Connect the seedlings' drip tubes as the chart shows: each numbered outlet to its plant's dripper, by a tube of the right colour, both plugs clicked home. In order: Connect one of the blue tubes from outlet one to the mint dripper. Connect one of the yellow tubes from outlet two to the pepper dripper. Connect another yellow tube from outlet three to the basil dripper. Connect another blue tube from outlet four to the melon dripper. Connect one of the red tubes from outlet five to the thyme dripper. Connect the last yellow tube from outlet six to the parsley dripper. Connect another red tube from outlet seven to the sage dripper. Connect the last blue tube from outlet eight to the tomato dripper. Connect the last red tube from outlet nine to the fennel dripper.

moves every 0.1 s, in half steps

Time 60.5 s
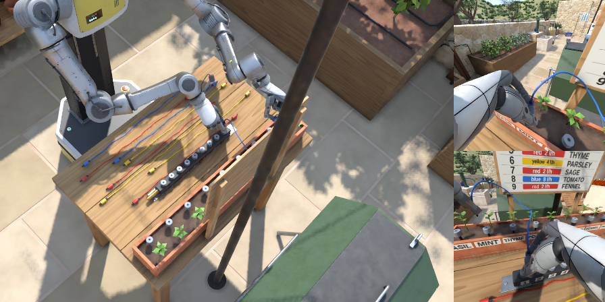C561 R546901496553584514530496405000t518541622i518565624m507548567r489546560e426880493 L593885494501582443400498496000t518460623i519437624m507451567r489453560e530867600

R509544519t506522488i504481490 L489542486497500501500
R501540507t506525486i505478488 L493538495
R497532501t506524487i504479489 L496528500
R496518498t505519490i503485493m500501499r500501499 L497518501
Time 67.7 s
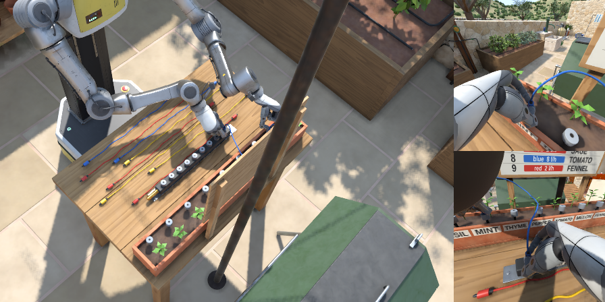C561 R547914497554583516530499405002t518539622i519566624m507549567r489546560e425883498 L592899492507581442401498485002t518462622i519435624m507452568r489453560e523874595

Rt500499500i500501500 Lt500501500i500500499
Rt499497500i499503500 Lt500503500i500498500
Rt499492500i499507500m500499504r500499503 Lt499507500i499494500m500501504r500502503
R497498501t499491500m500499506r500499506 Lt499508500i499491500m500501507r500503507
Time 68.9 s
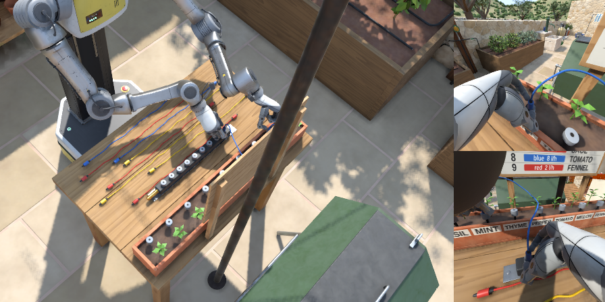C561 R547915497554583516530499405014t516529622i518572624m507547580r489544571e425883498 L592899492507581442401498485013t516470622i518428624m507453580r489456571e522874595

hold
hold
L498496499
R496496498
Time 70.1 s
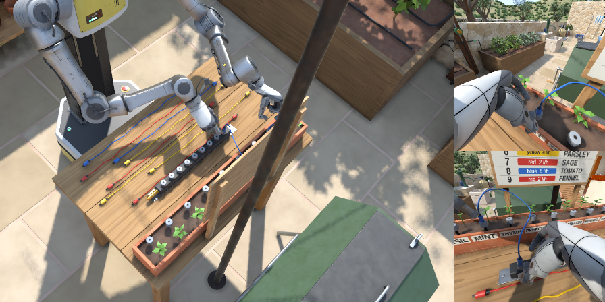C561 R540903495554582516530499405014t516529622i518572624m507547580r489544571e421883494 L591888500507581442401498485013t516470622i518428624m507453580r489456571e525873601

R441414485499500502500e477476437 L489416561502502501500
R440416482498498505500e483470435 L483416563504504500500
R445430482493496512500e490472449 L471430566512506497500
R449446482488492517500e498472460 L458448569522510494500
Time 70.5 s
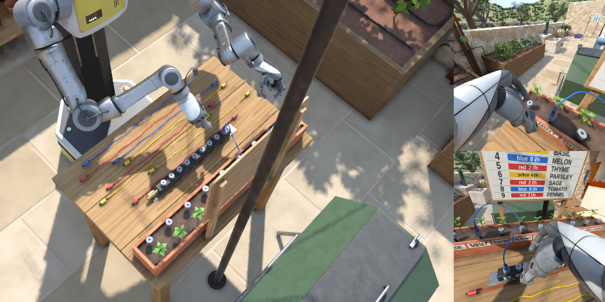C561 R528887491550586513532496405014t516529622i518572624m507547580r489544571e417879482 L587872514507584447401501488013t516470622i518428624m507453580r489456571e530870612

R453460483485490524500e504468462 L446462572530514491500
R453470483481490529500e507466464 L439470574533516490500
R455474482480490530500e509464465 L437474573535516491500
R455476482480488530500 L435476572537516490500
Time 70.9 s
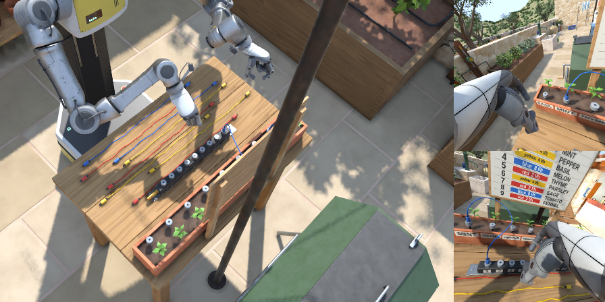C561 R517882487531595504540490409014t516529622i518572624m507547580r489544571e417872475 L574866531510594467401510500013t516470622i518428624m507453580r489456571e533867623

R456480481480488530500 L440484567537516490500
R457486479481490529500 L447492560535516491500
R460500476481490529500 L465508544536516492500e516474523
R465516471480488530500 L484526526537516490500
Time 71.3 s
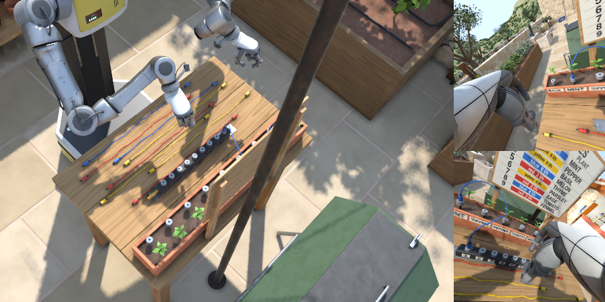C561 R508881482511599491550486415014t516529622i518572624m507547580r489544571e417866469 L565867543515598491403516515013t516470622i518428624m507453580r489456571e536863630

R467526466480488530500 L499540513535516489500
R469532467481490529500 L506548507535514491500
R469534467481490529500e491478476 L506548507535514491500
R467534466481488529500 L506548507533516489500
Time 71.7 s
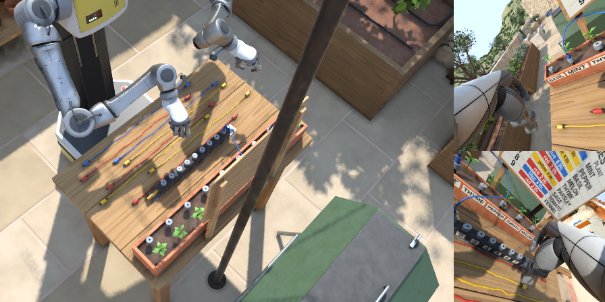C561 R501888473490596476560486421014t516529622i518572624m507547580r489544571e415862464 L567878546523596515406518531013t516470622i518428624m507453580r489456571e538860631

R467532466479488528500 L506550507533516489500
R466534468479490528500 L506550507533516489500
R467534466482490527500 L506550507533516490500
R469536467482490527500 L506550507533516490500e506492492
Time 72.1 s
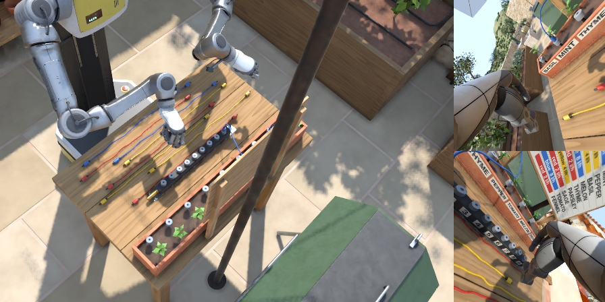C561 R493896465474588460569488429014t516529622i518572624m507547580r489544571e412859460 L570889548533588535412515546013t516470622i518428624m507453580r489456571e539858630

R469536467481490529500 L506550507532516488500e505492489
R466536468481490529500 L507552510532516488500e501498487
R466534468482488527500 L505552509533516490500e500502485
R467536466480488526500 L505552509533516490500e499504482
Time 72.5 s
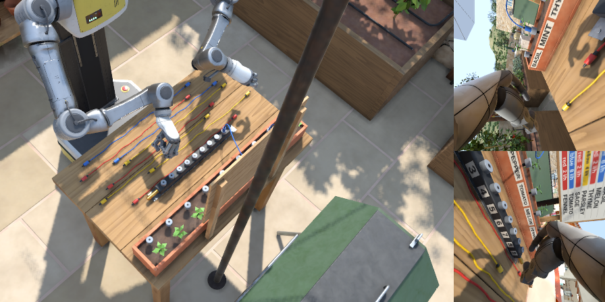C561 R486903457461573444577493437014t516529622i518572624m507547580r489544571e410857458 L572900551545573551420509559013t516470622i518428624m507453580r489456571e539858628

R467536466482490527500e492502499 L505550509531514490500e499506482
R469534471482490525500 L507546510528514491500
R475526478487492518500 L504536506523512493500
R482516486491496511500 L500524504515508496500
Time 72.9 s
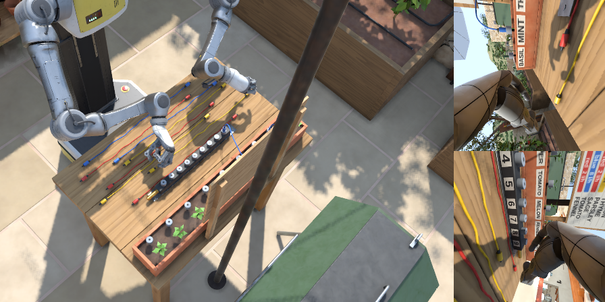C561 R480909450454559434582499442014t516529622i518572624m507547580r489544571e409857457 L574909553555559560426501567013t516470622i518428624m507453580r489456571e539859625

R490506493495498507500 L498510504508504497500
hold
hold
hold
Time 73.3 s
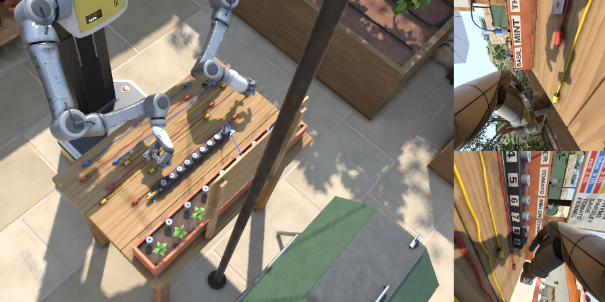C561 R480910450453557433582500443014t516529622i518572624m507547580r489544571e408857457 L574910553556557560427500568013t516470622i518428624m507453580r489456571e538859624

R497508501500506500500t500501500 L498506499498498499500t500498499i500502499
R495518502500512500500t500505499i500496499m500500499r500500499 L499518497500496500500t500495499i500505498m500500498r500500499
R494532504500520500500t500502500i500499500m499500500r500499500 L501532498500492500500t500499500i500501500m499500500r500501500
R494542504501524498500t500503499i500497499 L501542498500492500500t500495499i501504499m500500499r500500499
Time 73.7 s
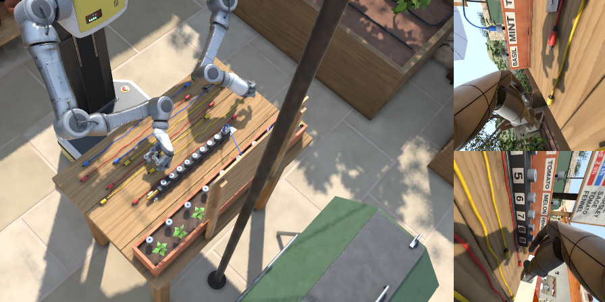C561 R479916450445557439575500434010t517532622i518570623m506547580r489543571e410860460 L574915553553557563424500565009t517467622i518431623m507453579r489457571e537862623

R494548504501522498500t500499500i500500501m500500501r500500501 L499548497500494500500t500501501i500499501m500500501r500500501
R494548504500516500500 L499546497498494499500e487518479
R497540503500508500500 L498540499
R497532501 L497530501
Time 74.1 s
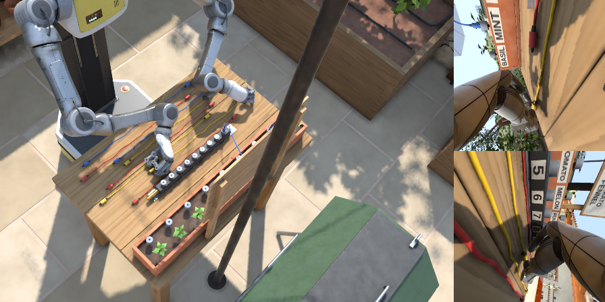C561 R478925451439557445568500426011t517532622i518570624m507547580r489544571e413867467 L574925552551557564422500562010t517468623i518430624m507453580r489456572e534866619

R497518501e506502507 L497518501
R497508501e507498503 L497508501
L497502501r500500499
Ri500499499
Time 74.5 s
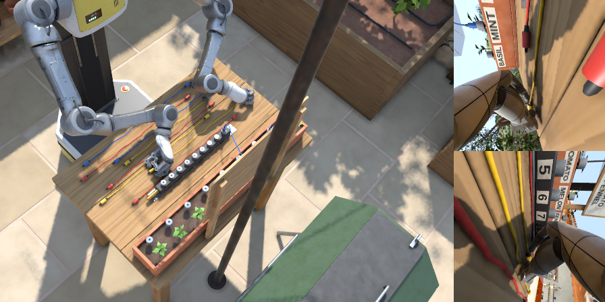C561 R478927451440557444568500426011t517531622i518571624m507547580r489544572e414867468 L574927552551557564422501562010t517468623i518430624m507453580r489456571e533867618

R498502499500500500500
hold
R499502502 Li500501500
Rt500501500i500498500 Lt500498500i500502500
